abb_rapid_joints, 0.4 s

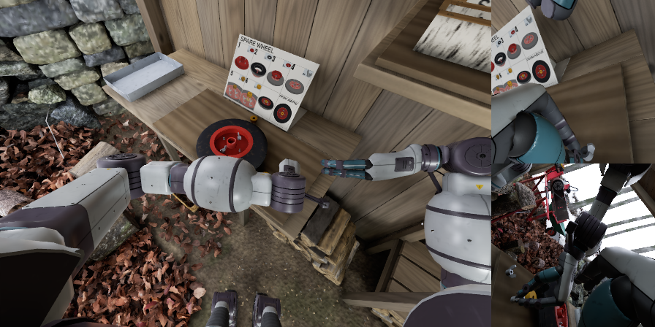R joints 5 31 19 123 -78 92 80, 450 -259 1051, 52 51 -69, -43 85 30, 119, tips 21 -14 152, 30 130 154, 6 130 155. L joints 57 23 -88 124 6 -97 85, 452 -113 899, 10 -1 -100, -99 11 -10, 0, tips 21 -49 153, 24 -68 155, 9 -54 87. Torso joints 560. Base. Head 5 56. Camera 110 6 1528, 56 5 -83, 9 -100 0
T_ROB_R: MoveAbsJ [4.6,30.8,18.8,123.1,-77.7,91.7,80.2], vmax, fine, tool0;
T_ROB_R: g_MoveTo 119.0;
T_ROB_R: Set_thumb [21.3,-13.6,151.9];
T_ROB_R: Set_index [29.9,129.6,153.6];
T_ROB_R: Set_middle [5.8,130.3,154.5];
T_ROB_L: MoveAbsJ [56.6,22.8,-88.4,124.0,6.2,-97.0,85.0], vmax, fine, tool0;
T_ROB_L: g_MoveTo 0.0;
T_ROB_L: Set_thumb [21.2,-48.8,153.3];
T_ROB_L: Set_index [24.5,-68.3,155.4];
T_ROB_L: Set_middle [8.8,-54.0,86.5];
Set_torso [559.8];
Set_base [0.0,0.0,0.0];
Set_head [4.9,56.1];

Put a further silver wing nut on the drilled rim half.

T_ROB_R: MoveAbsJ [4.8,30.8,18.8,123.3,-77.7,91.6,80.3], vmax, fine, tool0;
T_ROB_R: Set_thumb [21.3,-13.5,151.9];
T_ROB_R: Set_index [30.0,129.5,153.6];
T_ROB_L: MoveAbsJ [61.3,24.6,-84.7,129.2,13.0,-97.8,80.6], vmax, fine, tool0;
T_ROB_L: Set_thumb [22.4,-56.1,151.2];
T_ROB_L: Set_index [25.5,-60.6,153.0];
T_ROB_L: Set_middle [8.8,-53.8,81.2];
Set_base [-0.1,0.0,0.0];
Set_head [4.8,56.1];
